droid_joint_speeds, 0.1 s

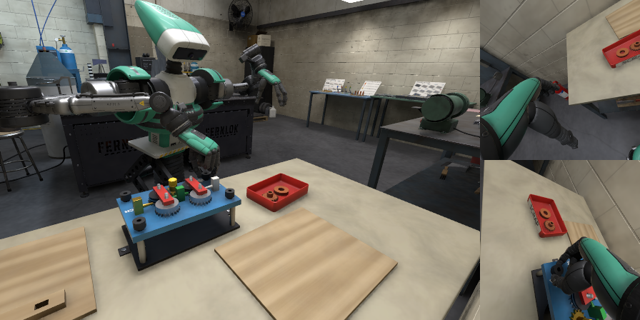R joints 109 90 -98 133 81 -57 18, 424 -249 103, 0 -1 -100, 88 47 0, 8, tips 15 30 124, 16 62 125, 7 44 68, -10 40 60, -21 40 54. L joints 92 78 -46 139 85 -97 57, 379 228 252, 1 0 -100, -100 0 -1, 96, tips 15 12 123, 21 -106 124, 4 -106 125, -13 -107 122, -28 -104 102. Torso joints 227. Base. Camera 822 -707 383, -49 79 -36, 84 54 3

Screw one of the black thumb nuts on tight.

[0.03, 0.00, 0.04, 0.00, 0.05, -0.05, -0.01, 1.00, 0.000, 0.000, 0.000, 0.000, 0.000, 0.000, 0.000, 0.000, 0.000, 0.000, 0.000, 0.000, 0.000, 0.000, 0.000, 0.00, 0.00, 0.00, 0.00, 0.00, 0.00, 0.00, 0.00, 0.000, 0.000, 0.000, 0.000, 0.000, 0.000, 0.000, 0.000, 0.000, 0.000, 0.000, 0.000, 0.000, 0.000, 0.000, 0.000, 0.000, 0.000, 0.00]
